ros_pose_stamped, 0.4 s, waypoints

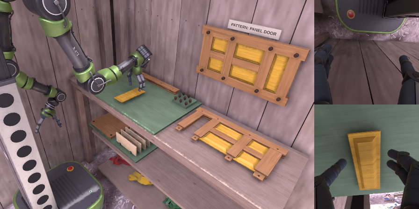R 551 -143 922, -1 -2 -100, 0 -100 2, 79, tips 0 -49 145, 12 48 146, -12 48 146. L 109 221 619, -17 0 -98, -98 0 17, 126, tips 0 75 145, 12 -74 147, -12 -74 147. Base. Camera -261 -1048 1574, 63 56 -54, 69 -73 5
right_pose: {position: {x: 0.5512, y: -0.1434, z: 0.9219}, orientation: {x: 1.000, y: -0.003, z: -0.003, w: 0.012}}
right_gripper: {position: 0.0794}
right_thumb: {thumb_x: 0.0000, thumb_y: -0.0485, thumb_z: 0.1453}
right_index: {index_x: 0.0115, index_y: 0.0482, index_z: 0.1465}
right_middle: {middle_x: -0.0115, middle_y: 0.0477, middle_z: 0.1465}
left_pose: {position: {x: 0.1095, y: 0.2206, z: 0.6186}, orientation: {x: 0.704, y: -0.705, z: -0.063, w: 0.061}}
left_gripper: {position: 0.1261}
left_thumb: {thumb_x: 0.0000, thumb_y: 0.0752, thumb_z: 0.1454}
left_index: {index_x: 0.0115, index_y: -0.0741, index_z: 0.1465}
left_middle: {middle_x: -0.0115, middle_y: -0.0741, middle_z: 0.1465}
base: {forward: 0.0000, left: 0.0000, turn_left: 0.000}

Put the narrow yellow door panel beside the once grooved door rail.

right_pose: {position: {x: 0.5514, y: -0.1427, z: 0.8812}, orientation: {x: 1.000, y: -0.003, z: 0.000, w: 0.014}}
right_index: {index_x: 0.0115, index_y: 0.0481, index_z: 0.1467}
right_middle: {middle_x: -0.0115, middle_y: 0.0476, middle_z: 0.1467}
left_pose: {position: {x: 0.1096, y: 0.2204, z: 0.6187}, orientation: {x: 0.704, y: -0.705, z: -0.062, w: 0.062}}
base: {forward: 0.0000, left: 0.0001, turn_left: 0.000}
